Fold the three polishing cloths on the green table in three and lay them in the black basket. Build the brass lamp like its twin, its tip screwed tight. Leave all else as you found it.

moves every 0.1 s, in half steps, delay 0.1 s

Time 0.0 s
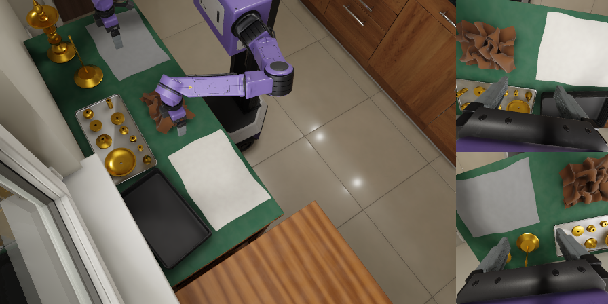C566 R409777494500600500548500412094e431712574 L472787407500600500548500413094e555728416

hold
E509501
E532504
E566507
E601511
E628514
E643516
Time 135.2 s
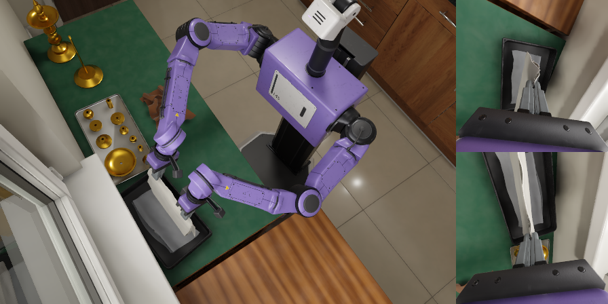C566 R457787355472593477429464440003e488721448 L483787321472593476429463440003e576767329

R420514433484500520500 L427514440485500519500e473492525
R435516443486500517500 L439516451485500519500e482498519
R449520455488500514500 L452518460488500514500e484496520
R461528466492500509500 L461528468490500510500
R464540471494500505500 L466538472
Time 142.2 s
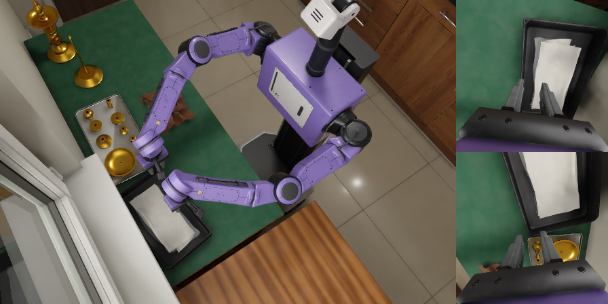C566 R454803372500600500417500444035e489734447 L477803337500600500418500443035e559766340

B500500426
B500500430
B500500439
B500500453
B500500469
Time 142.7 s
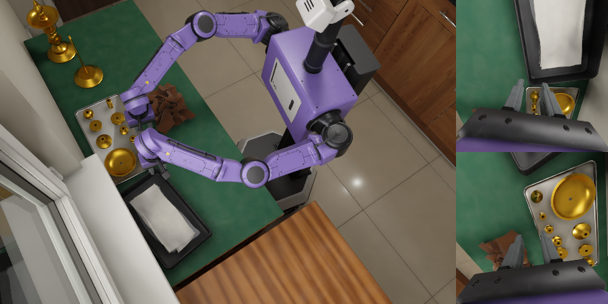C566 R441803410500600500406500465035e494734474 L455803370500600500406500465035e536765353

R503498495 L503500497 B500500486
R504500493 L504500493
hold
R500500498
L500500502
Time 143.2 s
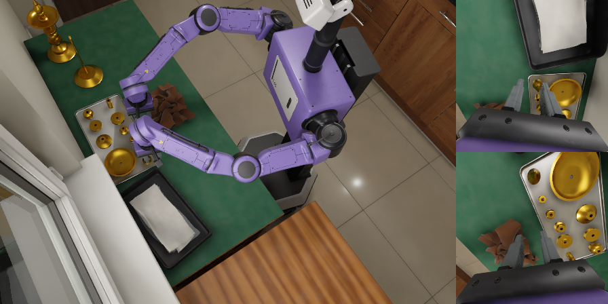C566 R440803418500600500404500471035e496734479 L452803378500600500404500470035e531766356

hold
hold
hold
R500500500500498500500 L507500504500492500500
R500500502500496500503 L514500509500482500500
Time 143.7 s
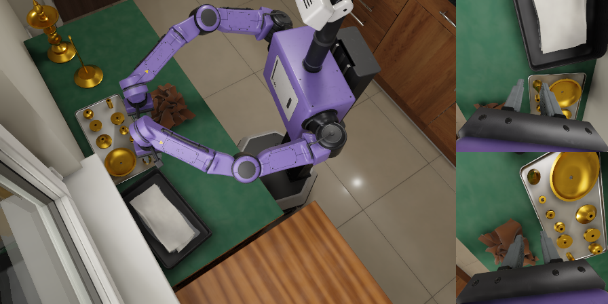C566 R440803418500600500404500471035e496734479 L452803378500600500404500470035e531766356

R497500504500492500500 L524500513500470500500
R497500505500490500500 L529498516500462500500
R497500505500488500500 L533498519500458500500e512508472
R497500505500488500500 L532498521500456500503e511508476
R497500505500488500500 L532498523500456498500
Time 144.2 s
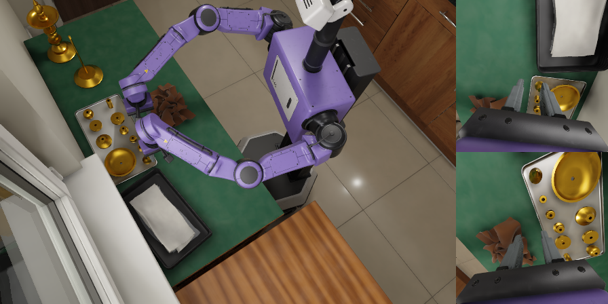C566 R439803419500600500406500465038e496735480 L457803381500600500413500451035e533767351

R497500505500490500500 L532500521500456498500
R497500504500490500503 L532500521500458498500
R497500504500490500500 L532500521500456500500
R497500504500488500500 L532498523502456500500e506496483
R497500505500488500500 L532498523502456500500e508498483
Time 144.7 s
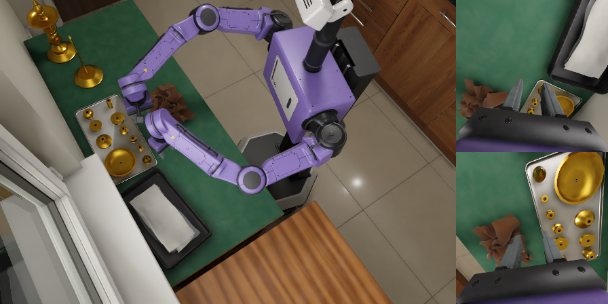C566 R438803420500600500409500458041e496735480 L464803385500600499434499425038e535766346

R497500505500488500500 L530500522500456498500e507496487
R497500505500488500500 L530500522500456498500
R499500504500488500500 L529500526500456498500
R499500504500488500500 L529500528500458500500
R499500504500488500500 L526500532500458500500e501488496
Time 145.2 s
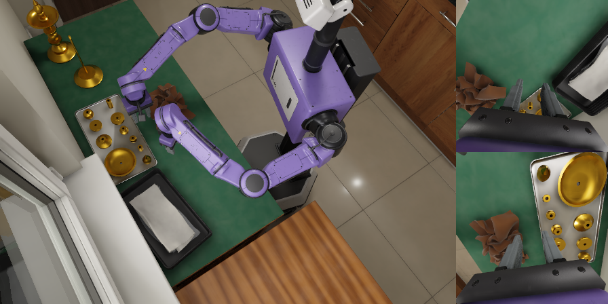C566 R438803421500600500414500449041e495735481 L470803391500600500463500407038e537765342

R497500504500488500500 L525502536500456500500e500494500
R497502504500488500500 L523502539500456500500
R497502504500488500500 L522504541500456500500
R499502504500488500500 L522504541502456500500
R500500502500488500500 L520504541502456500500
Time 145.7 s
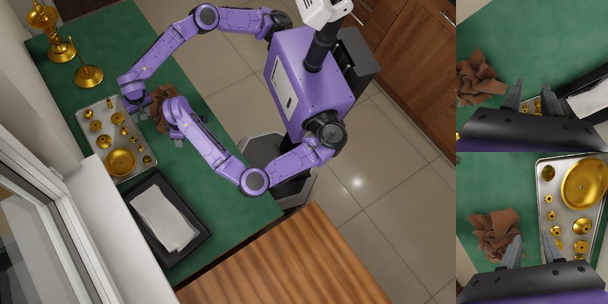C566 R437803422500600500419500442041e495735481 L476803398500600499496499400038e536762342

R500500502500488500500 L518504542502456500500e491490514
R498500502500488500500 L517506544500458498500
R497502504500490500500 L516506544500458498500
R497502504500488500500 L514504542500458500500
R497502504500488500500 L510504539500456500500e490488520
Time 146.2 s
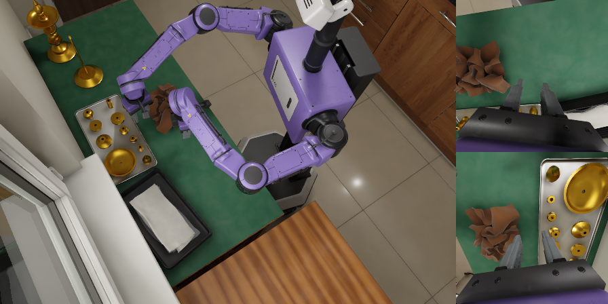C566 R437804422500600500424500434041e495735481 L480804408500600500529500404038e535759345

R497500504500488500500 L508506538500456500500
R497500504500488500500 L507506538502456500500
R497502505500486500500 L505508538502456500500
R497502505500486500500 L505508538500456500500e491492523
R497502505500484500500 L505510538500456500500
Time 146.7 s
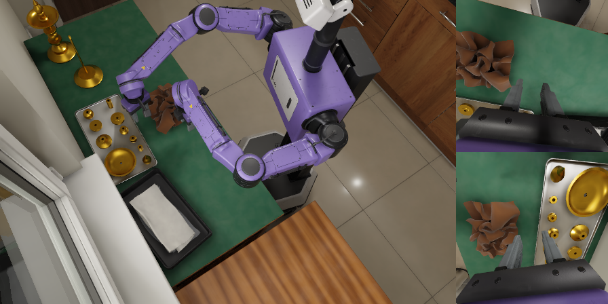C566 R436804423500600500431500428041e495736482 L482806416500600500559500419038e533755350

R497500504500486500500 L503510537500456500500
R497502504500486500500 L501512537500458500500
R497502504500486500500 L499514536500458500500e489494533
R497502505500484500500 L498514538500458502500e489498534
R497502505500484500500 L496518540502456502500
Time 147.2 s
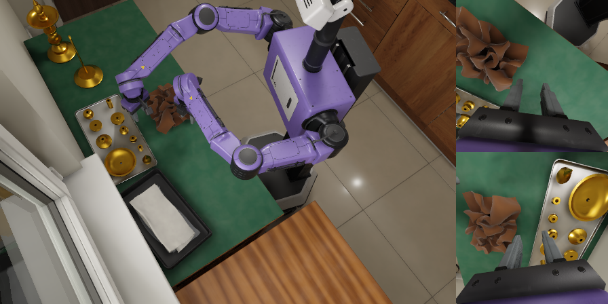C566 R436804424500600500440500420041e495736482 L482808424500600500582499443038e530753356

R497502504500486500500 L494520540502456500500e490486539
R498504502500484500500 L494526542502456500500e491476543
R498504500500482500500 L491530543500456500500e492474551
R500504500500480500500 L487540544500456502500e492476558
R502506500500480500500 L485552544500458500500e495480562
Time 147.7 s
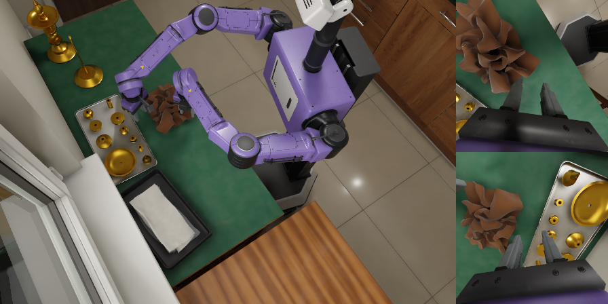C566 R435805425500600500450500413041e495737482 L481813433500600500596500473038e528750365

R502506500500482500500 L486550538502466500500e497488555
R500506500500486500500 L488540530502474500500e499492547
L492524517e501494525
L496510507500494502500e502494513
hold
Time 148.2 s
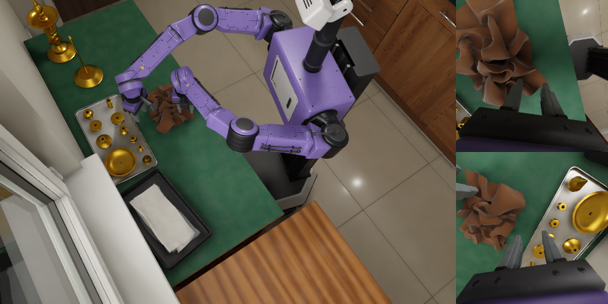C566 R435806425500600500461500408041e494737482 L478823441501600500600499498038e528747377

hold
hold
L502508498
L504518499
L509528498
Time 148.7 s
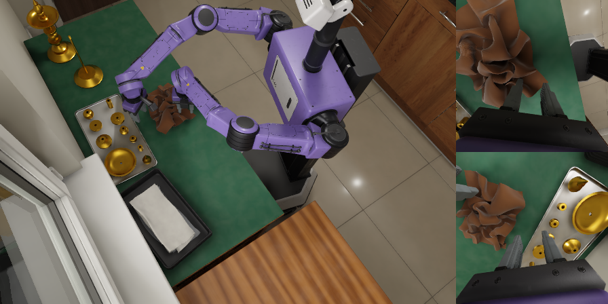C566 R435806425500600500461500408041e494737482 L478823441500600500600500498038e528747377

L506532499500498500500
L504532499
L500528500
L498520500
L498514502
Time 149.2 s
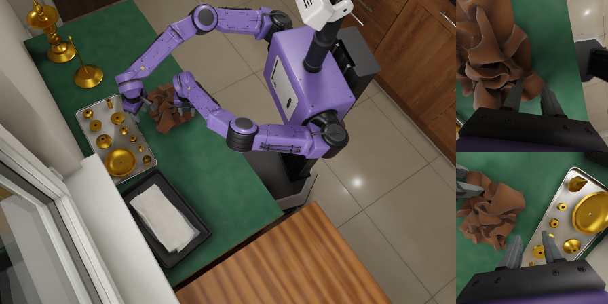C566 R435806425500600500461500408041e494737482 L479830441500600500600500499037e527750377

hold
hold
L500502500
hold
hold
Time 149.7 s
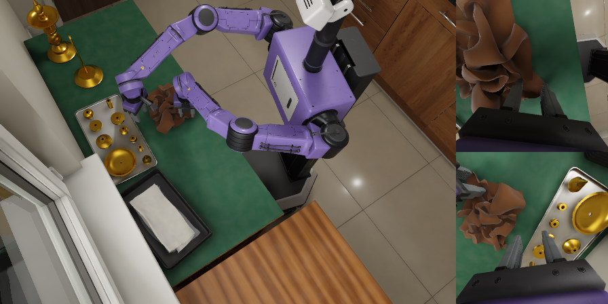C566 R435806425500600500461500408041e494737482 L479831441500600500600500499037e527750378

hold
L500504500
hold
hold
L500504500
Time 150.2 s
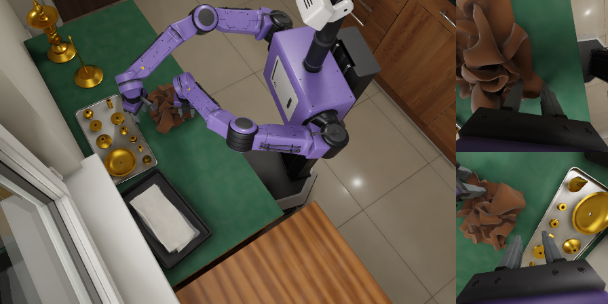C566 R435806425500600500461500408041e494737482 L479831441500600500600500499037e527750378

hold
hold
L500506502
hold
hold
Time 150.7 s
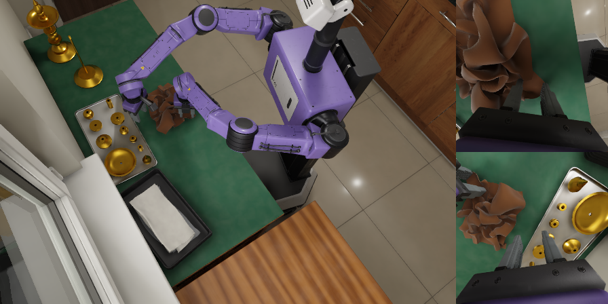C566 R435806425500600500461500408041e494737482 L479831441500600500600500499037e527750378

hold
L500500502
L500498502502502498500
L500494502
L500492500502502498497
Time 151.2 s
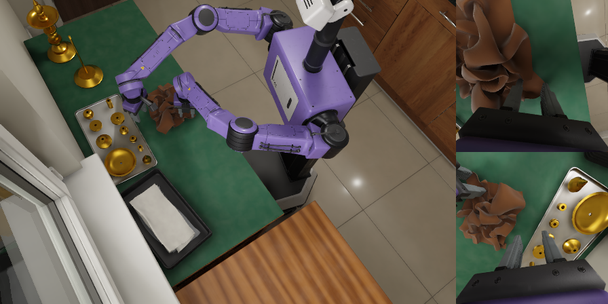C566 R435806425500600500461500408041e494737482 L479831441500600500600500499037e527750378

L502492498
L503494496500502498495
L506498493
L504500489
L504502491
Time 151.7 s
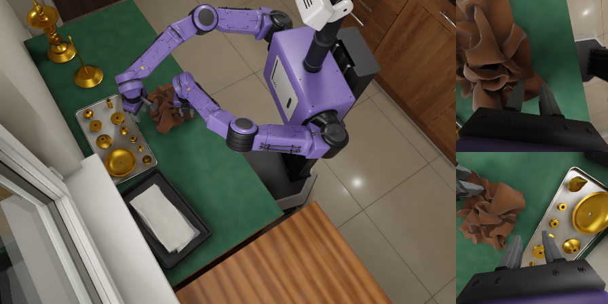C566 R435806425500600500461500408041e494737482 L479830441501600501600499498031e527750377

L503504495
L502508500
L502508500
hold
L500502500
